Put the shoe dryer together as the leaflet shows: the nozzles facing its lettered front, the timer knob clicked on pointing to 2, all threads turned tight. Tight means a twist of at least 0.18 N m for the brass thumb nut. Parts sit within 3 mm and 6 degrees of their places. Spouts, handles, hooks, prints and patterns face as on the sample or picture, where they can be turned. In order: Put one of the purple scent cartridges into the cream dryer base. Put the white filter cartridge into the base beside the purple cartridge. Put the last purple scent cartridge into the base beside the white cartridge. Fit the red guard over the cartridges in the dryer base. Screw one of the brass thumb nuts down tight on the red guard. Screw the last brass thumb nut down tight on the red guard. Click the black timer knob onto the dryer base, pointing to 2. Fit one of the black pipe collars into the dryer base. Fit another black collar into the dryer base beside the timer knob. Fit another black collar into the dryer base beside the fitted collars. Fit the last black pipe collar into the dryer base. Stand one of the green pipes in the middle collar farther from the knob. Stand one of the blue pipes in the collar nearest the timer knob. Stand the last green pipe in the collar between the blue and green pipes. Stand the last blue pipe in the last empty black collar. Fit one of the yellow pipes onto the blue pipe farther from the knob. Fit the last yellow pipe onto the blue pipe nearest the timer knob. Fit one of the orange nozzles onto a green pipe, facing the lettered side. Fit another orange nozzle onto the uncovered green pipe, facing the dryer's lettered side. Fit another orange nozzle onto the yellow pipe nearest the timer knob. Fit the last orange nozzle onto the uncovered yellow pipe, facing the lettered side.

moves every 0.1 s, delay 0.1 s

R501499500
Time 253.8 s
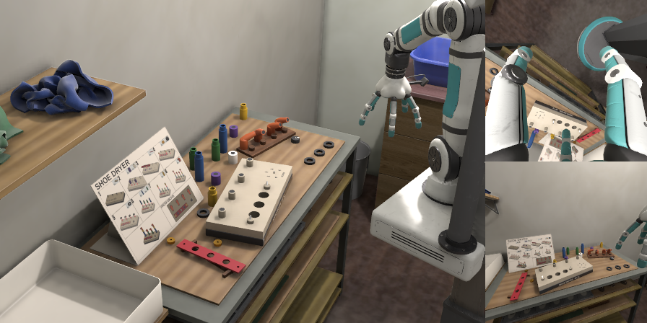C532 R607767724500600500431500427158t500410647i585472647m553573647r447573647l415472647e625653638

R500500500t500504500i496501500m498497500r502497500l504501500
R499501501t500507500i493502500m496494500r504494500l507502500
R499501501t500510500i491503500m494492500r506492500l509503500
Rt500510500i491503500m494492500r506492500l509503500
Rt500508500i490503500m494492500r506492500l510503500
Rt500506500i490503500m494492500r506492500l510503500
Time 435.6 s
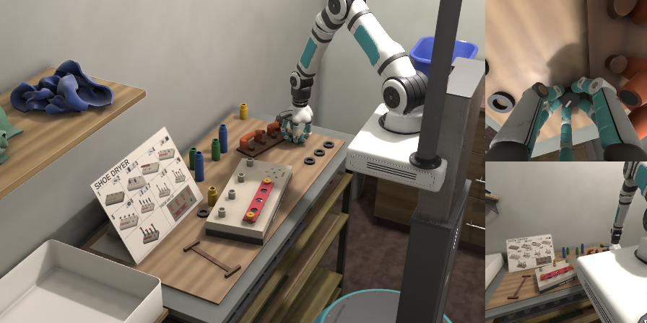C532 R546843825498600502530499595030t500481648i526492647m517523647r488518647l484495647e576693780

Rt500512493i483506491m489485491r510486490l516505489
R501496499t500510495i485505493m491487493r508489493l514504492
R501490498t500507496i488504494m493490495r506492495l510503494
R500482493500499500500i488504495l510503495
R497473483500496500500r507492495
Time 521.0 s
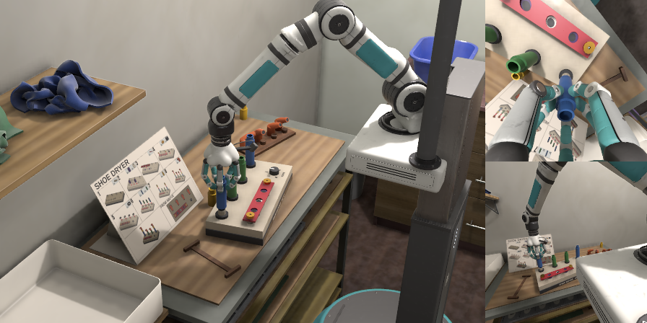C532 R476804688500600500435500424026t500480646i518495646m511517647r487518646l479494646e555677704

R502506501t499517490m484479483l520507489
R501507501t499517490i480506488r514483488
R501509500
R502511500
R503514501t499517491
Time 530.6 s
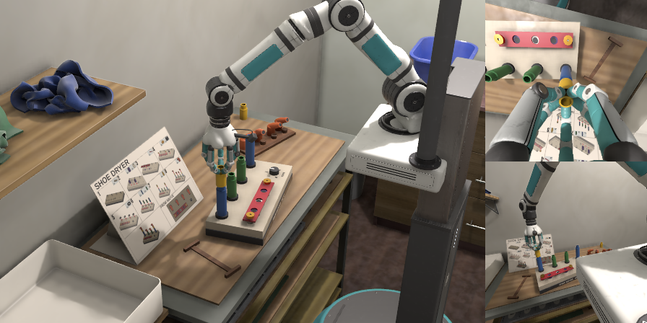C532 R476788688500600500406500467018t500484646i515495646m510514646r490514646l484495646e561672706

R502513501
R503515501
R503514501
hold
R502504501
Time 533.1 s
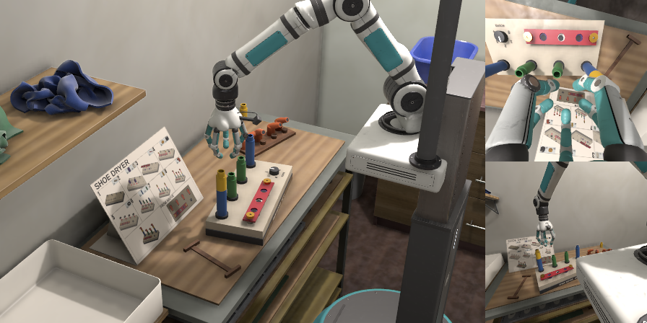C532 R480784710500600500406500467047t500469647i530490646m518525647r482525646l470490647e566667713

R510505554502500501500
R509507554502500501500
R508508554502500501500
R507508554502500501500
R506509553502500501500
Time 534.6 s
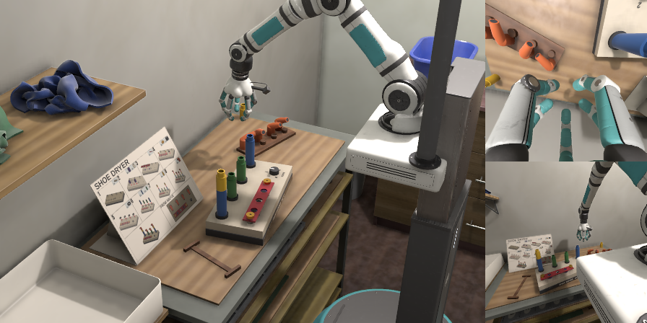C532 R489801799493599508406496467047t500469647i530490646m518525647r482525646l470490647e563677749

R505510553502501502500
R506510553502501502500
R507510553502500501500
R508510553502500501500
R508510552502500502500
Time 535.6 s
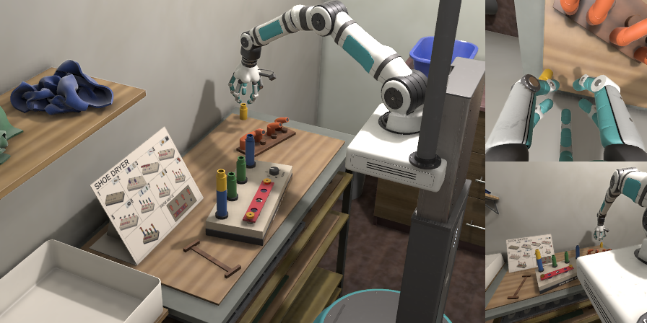C532 R496814858488598513406493467047t500468647i530490646m518525647r482525646l470490647e563705778

R504522533
R501520521501500501500
R500516511
R500509505
R500503501
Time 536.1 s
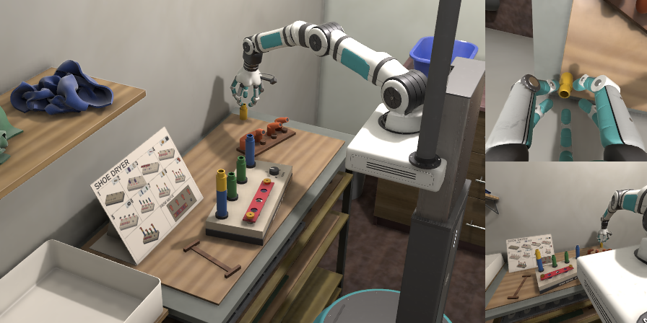C532 R498825872488598514406493466047t500468647i530490646m518525647r482525646l470490647e563726787

hold
R500499499
hold
hold
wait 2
R501498498
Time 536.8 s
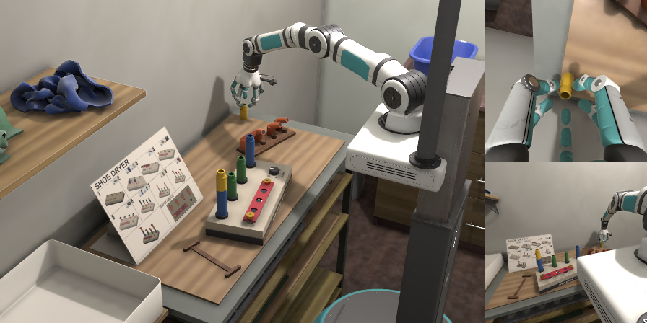C532 R497826872487598514406493466047t500468647i530490646m518525647r482525646l470490647e563728787

hold
R501499498
hold
hold
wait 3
R499512501t500504500i497501500m498497500r502498500l504501500
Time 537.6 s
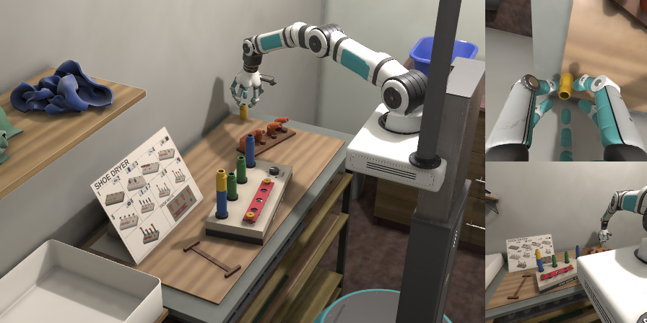C532 R497826872487598514406493466047t500468647i530490646m518525647r482525646l470490647e563727787

R497525503t500506500i496502500m497496500r503497500l505502500
R497528503i496502500m497496500r503497500l505502500
R497522502t500506500i496502500m497496500r502496500l505502500
R499513501t500505500i495501500m497496500r502496500l505502500
R500505500t500505500m497496500r502496500l505502500
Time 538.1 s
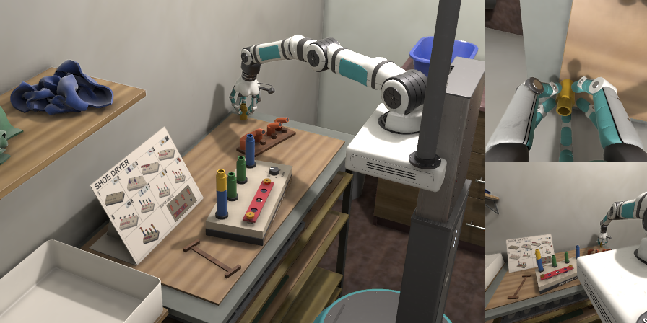C532 R496837873488598514406493466036t500475647i526492646m515521647r484522646l475492647e562742787

Rt500506500i495501500m497496500r503496500l506502500
Rt500501500i495502500m499499500r503496500l506502500
Ri495502500r500501500l501500499
Rt500505498i496501498m496494497r503496498l506502497
R501498498t500510495i491503494m492489493r507490494l512504493
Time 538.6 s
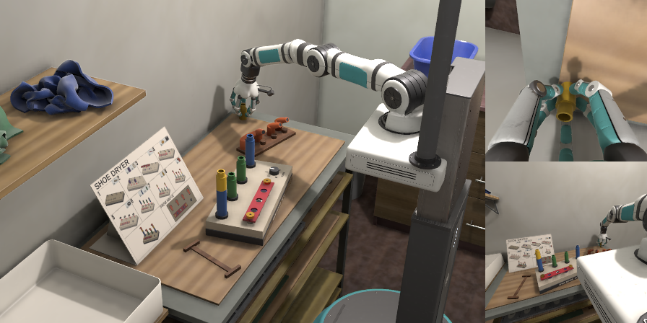C532 R495838874487598514406493466030t500479647i521493648m513519648r486520647l479493648e562745787

R502493496t500513494i487504492m490485491r510486492l517505491
R502487492t500510495i489503494m492488493r508489494l514504493
R502481484
R503478476
R504475468t500510495i489504494m491488493l513505493
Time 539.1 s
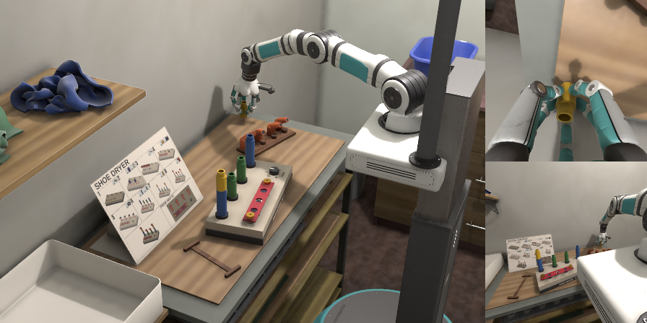C532 R496833869487598515406493467027t500480647i520493646m513518647r487519647l480494647e562733787

R503474460r507489493
R503474455t500511495i488504494m491487493r508488493l514505493
R503476453t500512494i487505493m490486491r509486492l516506491
R503478453i486505492m489485491l517506491
R503479453t500513493i485505491m489484490r509485491
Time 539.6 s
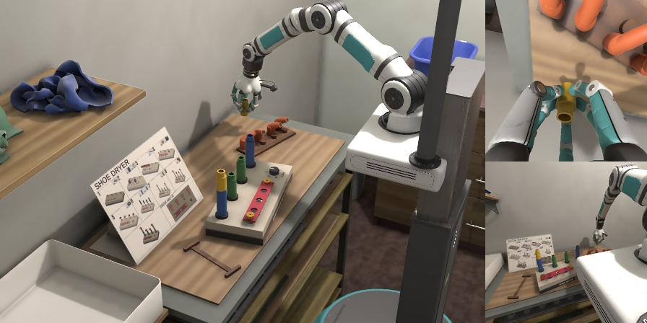C532 R497819846487598515406493466027t500481647i520493646m513518647r487518646l481494647e562703776

R503478453
R503478453i485505492
R504478453
R504478453
R504478453
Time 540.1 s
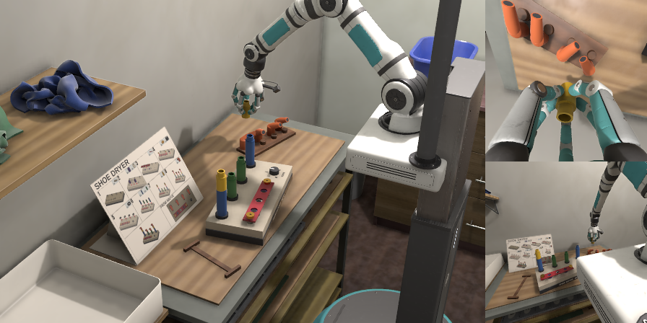C532 R498808820487598515406493466026t500481647i520493646m513518647r487518646l481494647e565683761

R504478453
R504478454
R504479454
R503479453
R503480453
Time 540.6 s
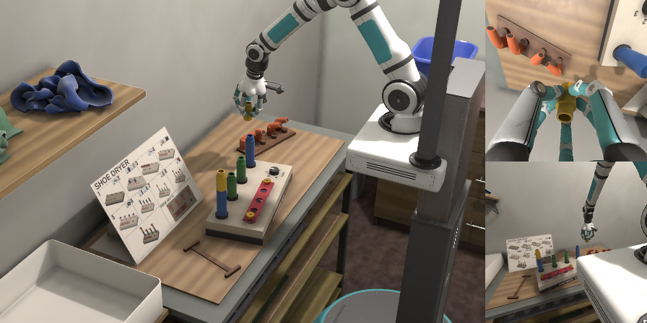C532 R499796794487598515406493466026t500481647i520493646m513518647r487518646l481494647e572669745

R503482453
R503484453
R504488456
R504495462
R502503471i486505492r510485491l517507490
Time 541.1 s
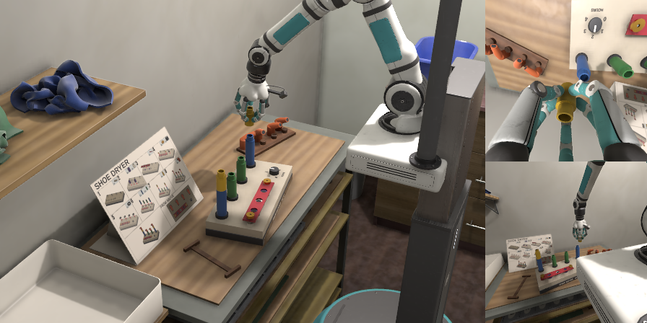C532 R500788768487598515406493466026t500481647i520493646m513518647r487518646l481494647e580661731

R501509483
R502509493
R502505498
hold
hold
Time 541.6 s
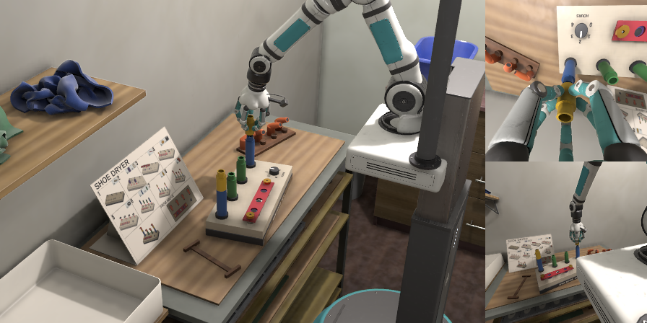C532 R500792761487598515406493466026t500481647i520493646m513518647r487518646l481494647e579661729

hold
hold
R501500501
R502500502
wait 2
R501499501
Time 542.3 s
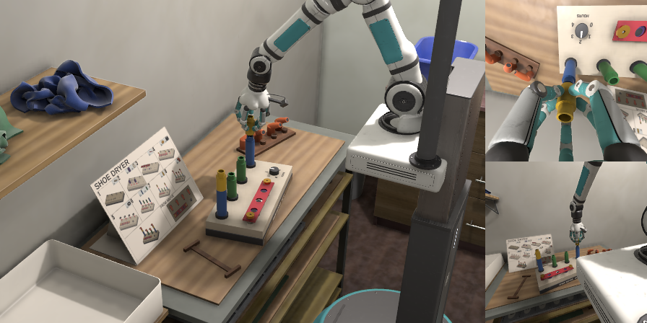C532 R500792762487598514406493466026t500481647i520493646m513518647r487518646l481494647e579661729

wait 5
R502502501499500499500t500514493i483507491m487482488r511482489l519508489
R502504501498500499500t500516492i481507489m486480486r512480487l521509487
R501506501r513480487l522509487
R502507500499500500500t500516491
R502509500i481507488m486479485
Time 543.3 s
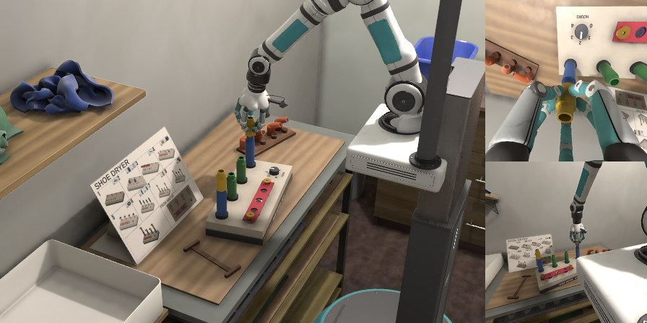C532 R500794762488598513406493467026t500481647i520494646m513518647r487518646l481494647e577662730

R502511500
R502514500
R502515500
R502514500t500516491i480506489m486480487r514481487l523507486
R502512500
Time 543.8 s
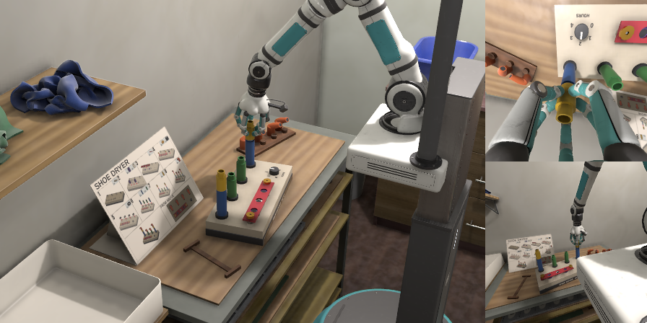C532 R500798762488598513406493466026t500481646i519494645m512518646r487518646l481494647e575663731

R502506500
R502501500
R502501500
hold
hold
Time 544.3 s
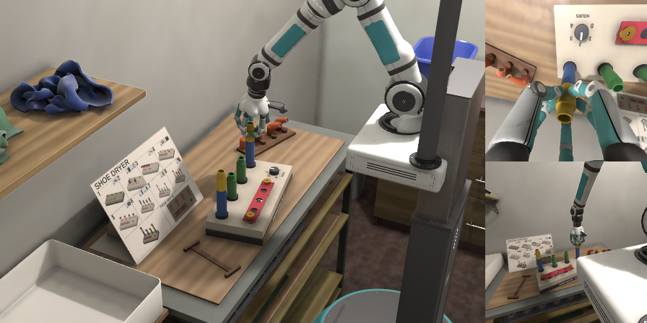C532 R500799762488599512406493467026t500481647i519494646m512518647r487518646l481494647e574664731

R502500500t500509496i489504495m493489494r507490495l512504494
Rt500499500i499500500m500499500r500499500l501500500
R502500501i501500500m500501500r500501500l499500500
hold
Rt500500499i500500499m500500499r500500499l500500499
R502500500t500499499i501499499m501500499r500500499l500500499
Ri500500499
R502494500t500496500i503499500m502503500r498503500l497499500
R502487501t500492500i507498501m505506500r495507500l492497500
R502477505500501500500t500490501i510497501m506508500r494509500l490497500
R502467511500503500500t500489500i512496501m507508500r493509500l489497500
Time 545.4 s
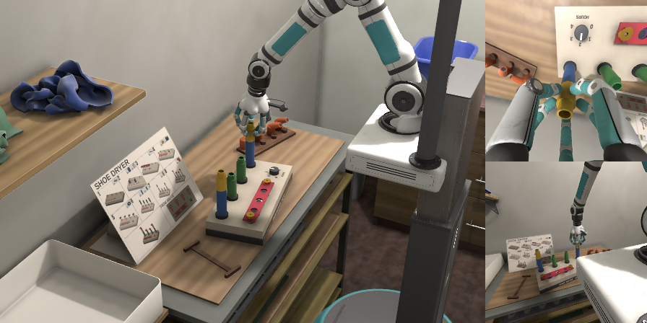C532 R500796762489599512406493467038t500475646i524492646m515522646r484523646l476492647e576663730

R503469520499511500500t500491500i510497500m506507500r495507500l491497500
R504478530499520499500t500494500i506498500m503504500r497504500
R502491537498530498500r499501500l497499500
R501503540497537498500r500499500
R497512539497540499500
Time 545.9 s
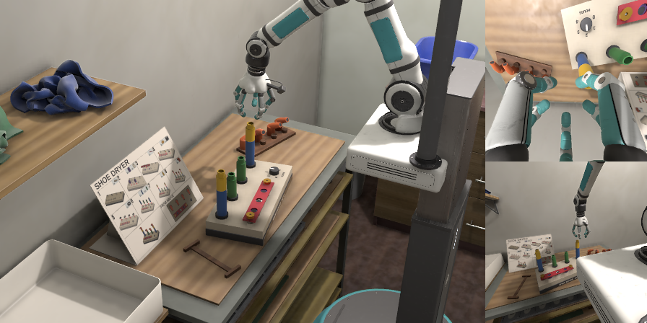C532 R501784775494599513400494496061t500462647i536488646m522531646r477532646l464488647e580661733

R493518534497541500500
R492522530497541500500
R493523528497541501500
R494524527498541502500
R495524528498541502500
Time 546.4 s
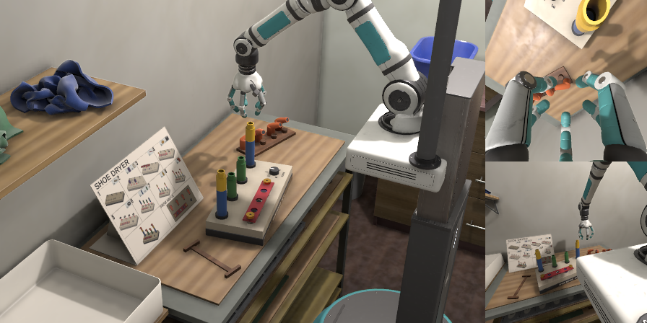C532 R498794793503600507427497568061t500462647i537488646m522531646r477531646l464488647e568672746

R496527528498541502500
R497532528498540503500
R497534523498535503500
R498533517499528503500
R500527511500518502500
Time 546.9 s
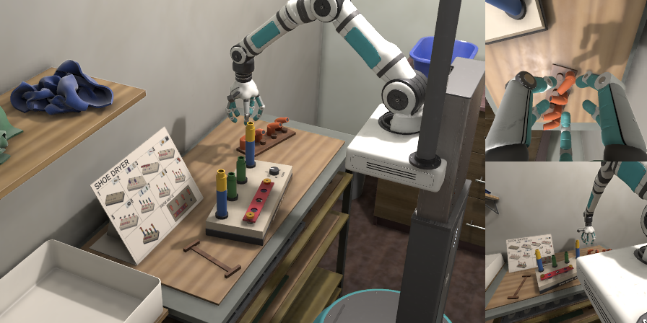C532 R495811808502600500494500600061t500462647i537488646m522531646r477531646l464488647e560687759

R500520505
R501511501501501501500
R501504500
hold
hold
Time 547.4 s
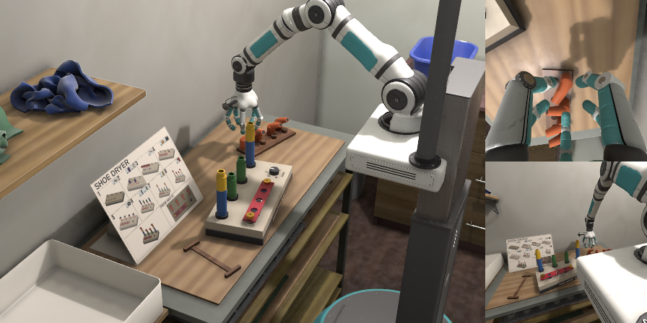C532 R495821811500600500510500600061t500462647i537488646m522531646r477531646l464488647e557693762

hold
hold
hold
R501499499
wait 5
R501509500t500503500i497501500m499497500r502498500l503501500
R501519500t500505500i496501500m498496500r503497500l505502500
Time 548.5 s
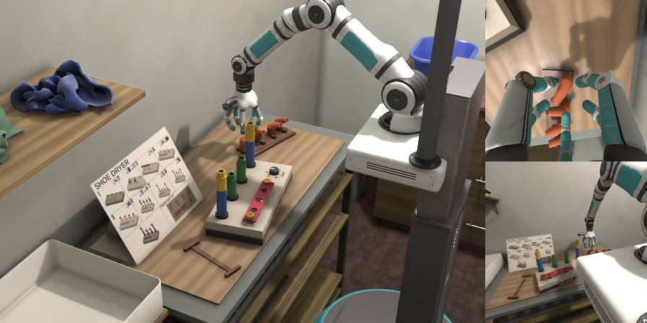C532 R495821811500600500510500600061t500462647i537488646m522531646r477531646l464488647e557693762

R501525500t500505500i496501500
R501524500t500505500i496501500m497497500r502497500l505502500
R502521500t500505500i496501500m497497500r502497500l505501500
R501515500t500505500i496501500m497497500r502497500l505501500
R501509500t500505500i496502500m498496500r502497500l505501500
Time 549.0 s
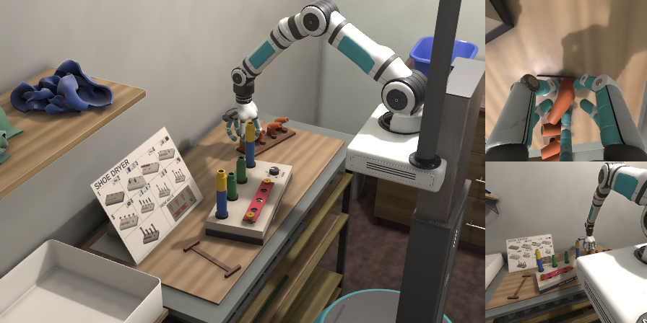C532 R495833811500600500510500600049t500469647i531490646m519527646r480527646l470490647e554700765

R501504500t500505500i496502500m498496500r502497500l505502500
R501501500t500505500i496502500m498496500r502497500l505502500
R501500500t500505500i496501500m497496500r502497500l505502500
R501500500t500505500i496501500m497496500r502497500l505502500
Rt500505500i496501500m497496500r502497500l505502500
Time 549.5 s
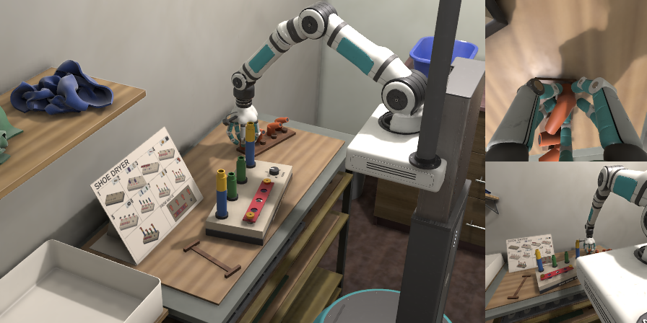C532 R495836811500600500510500600036t500477647i526492646m516521646r483523646l477493647e553702766

Rt500505500i495501500m497496500r503497500l505502500
Rt500499500i495501500m500500499r503497500l501500499
Ri500500499m500500499r503496500
Rt500505497i495502497m496494497r502497498l507502496
Rt500511496i489504494m492489495r506492495l514504494
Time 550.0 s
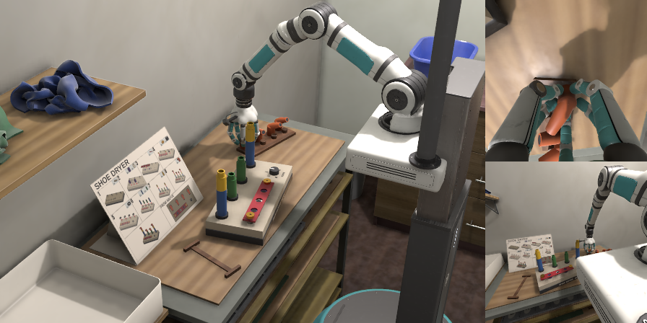C532 R495836811500600500510500600030t500479647i523492647m515520647r486519647l479493647e553702766

Rt500513494i484505492m489486492r508489492l517506491
Rt500510496i487504495m491488494r507491495l514504494
Rt500509496
hold
R501498499i488503494m491488493l513505493
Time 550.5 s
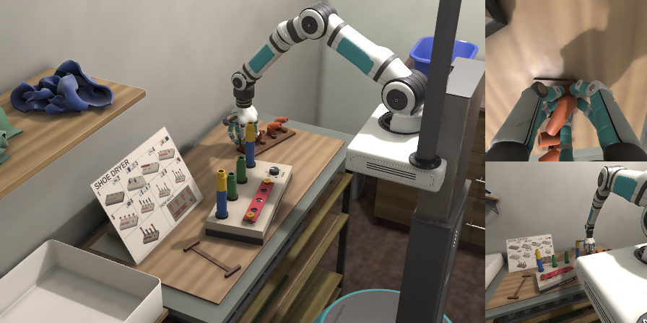C532 R495836811500600500510500600028t500482647i522493647m514519647r486519646l481494647e553702766

R500493498
R498486494
R493477483
R488472471499501500500
R484472463499504500500
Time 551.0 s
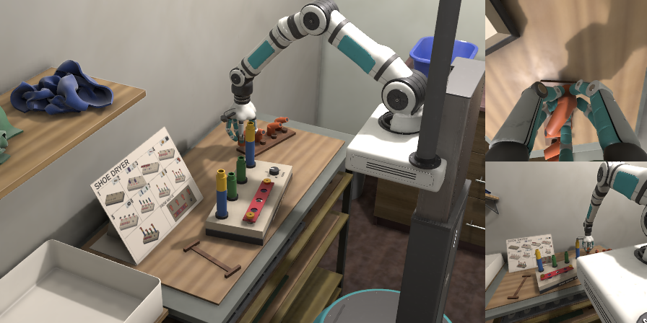C532 R492829805500600500510500600028t500482647i521493647m514519647r486519646l481494647e553698763

R482475458500506500500
R481477457500506500500
R482478456500507500500
R482479455500508500500
R483480455499508500500
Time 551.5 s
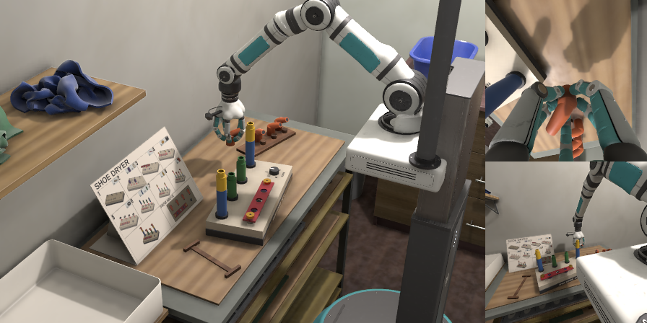C532 R481816782500600501522499598028t500482647i521493647m514519647r486519646l481494647e552688749

R486480455499509500500
R490480455499509500500
R499480454500509500500
R508480453500509500500
R511480453499509500500
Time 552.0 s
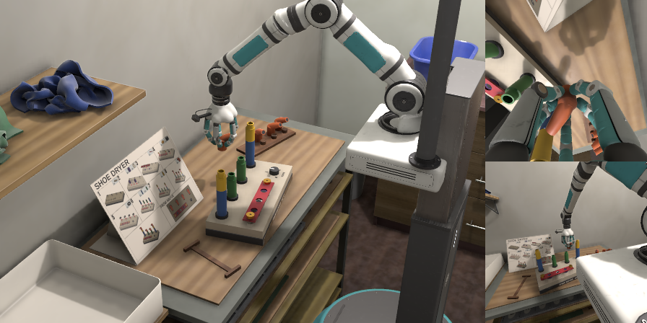C532 R476806756500600501538499593028t500482647i521493647m514519647r486519646l481494647e553681736

R511480453499509500500i488504494m490487492r508491494l514506492
R511481453499509500500
R511482452500508500500
R510485452500507500500t500510495i487504493m489486491l515506491
R510490454499506500500
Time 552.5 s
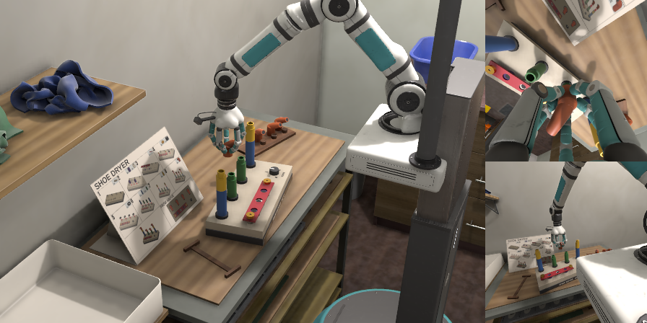C532 R481796729500600501553500585028t500482647i522494647m514519647r486519646l481495647e561671723

R509499461499505500500i486505493r508490494l516506491
R507506470499503500500
R505512482
R503513492500501500500
R502508498
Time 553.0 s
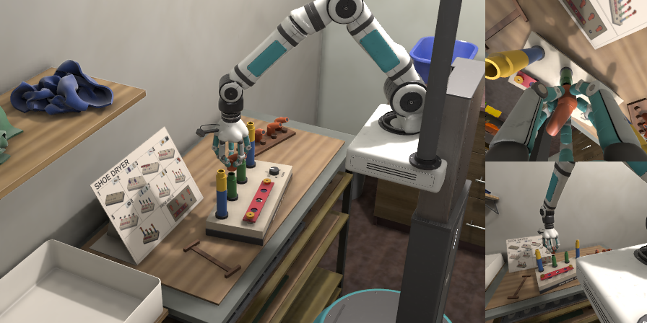C532 R484798712500600500558500581027t500482647i521494647m514519647r486519646l481495647e563670715

R502503499
R502500500
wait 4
Rm488486491r509490494
R502499501
hold
R501499501
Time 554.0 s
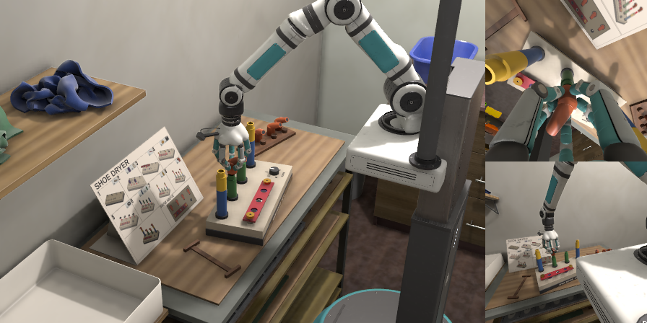C532 R484800712500600500558500581027t500482647i521494647m514519647r486519646l481495647e562671715

hold
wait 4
R501501500500499499500t500513493i483506491m485482487r511487492l519508488
R500504500499498499500i482506490m485481486r512487491l520509487
R500506500
R500506501500500500500t500513493r512486491
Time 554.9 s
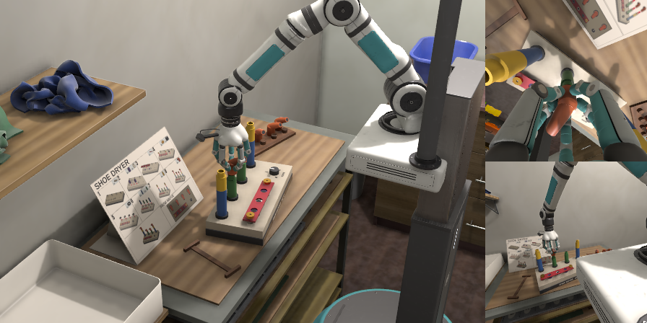C532 R484801712501600500557500582027t500483646i521494646m513519647r487519646l481495647e560672715

R501508501
R502511501
R502512501
R502511501t500514492i481507489m483480485r513485490l522509486
R502508501t500515491i480508488m483479484r513484489l523509485
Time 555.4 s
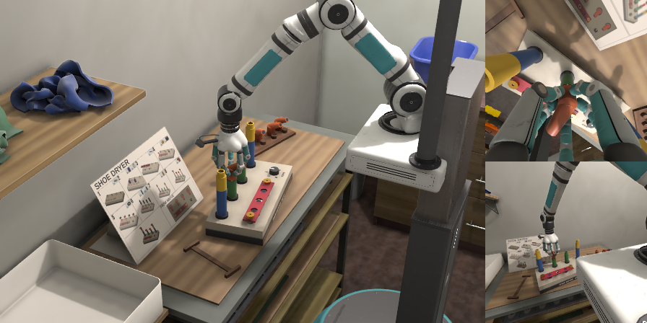C532 R483806712501600500557500582027t500483646i521494646m514519647r487519646l481495646e557674715

hold
R502505500t500516491i478506487m486479487r512482488l523506486
R502501500
hold
R502501500
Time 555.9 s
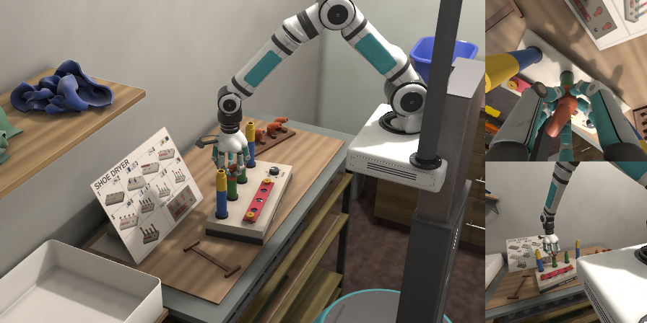C532 R483807712501600500557499582027t500483646i521494646m514519646r487519646l482495646e557674715

hold
hold
R501499500
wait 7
Rt500511494i485505492m489485491r509488493l516505491
Rt500503498i495502498m497495498r503496498l505502498
Rt500499500i500499500m501500500r499500500l499500500
hold
Ri500500499m500501500r500500499
Rt500499499i500500499r500501499l500500499
Rt500497500i503499500m502502500r498503500l497499500
